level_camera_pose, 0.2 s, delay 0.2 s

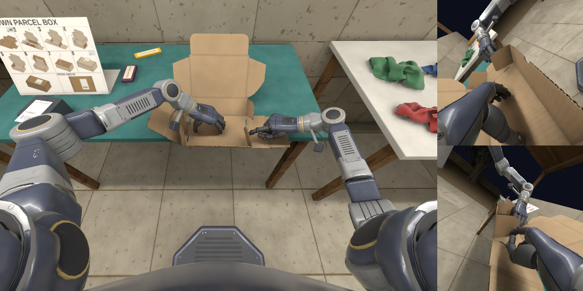R 173 572 396, -46 88 10, -87 -47 17, 0, tips 33 78 95, 29 110 121, 5 40 64, -10 38 59, -22 37 55. L -42 572 429, 1 99 11, -100 1 2, 86, tips 15 4 124, 21 -96 125, 4 -96 125, -12 -98 122, -28 -97 106. Base. Head 0 58. Camera 1368, 0 85 53, 100 0 0
R543643349454588510413453517000t500500500i500500500m500500500r500500500l500500500 L490643357501599511400501502086t500500500i500500500m500500500r500500500l500500500 B500500500 E500500

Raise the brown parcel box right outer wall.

R557641347455589507414455524000r500499501 L489646357500599510400500503083t500498500i501500500l500499500 E499500
